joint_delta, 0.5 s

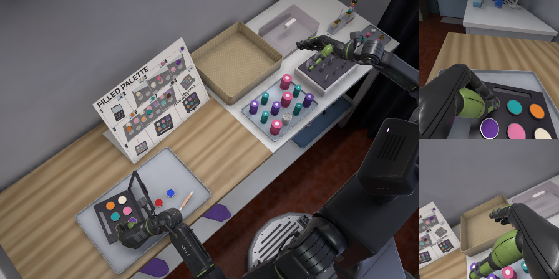R joints 17 70 2 119 -110 54 -95, 502 -307 295, 41 75 -52, 86 -51 -7, 96, tips 15 -12 123, 21 106 124, 4 106 125, -13 107 122, -28 104 102. L joints 12 42 -7 91 -8 -74 126, 526 544 35, 69 14 -71, 19 -98 -1, 0, tips 18 -40 125, 17 -49 125, 6 -44 68, -10 -40 60, -21 -40 55. Torso joints 385. Base. Camera 72 558 1378, 33 -32 -89, -67 -74 1

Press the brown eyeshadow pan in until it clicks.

R498501502500502499499500 L458532534565549485467500t497504499i499492500m500500503r500500499l500500500 B500500500
